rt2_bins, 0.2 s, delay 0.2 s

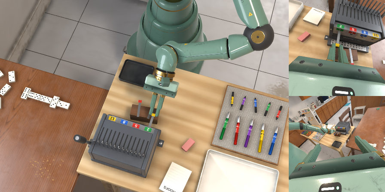R 379 -97 383, 27 90 -33, 95 -31 -9, 110. L 457 435 83, 65 43 -63, 55 -84 0, 11. Camera 785 836 1361, -24 -34 -91, -79 62 -2

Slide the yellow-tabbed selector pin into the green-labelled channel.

0 128 128 128 128 128 128 0 134 133 128 128 128 128 255
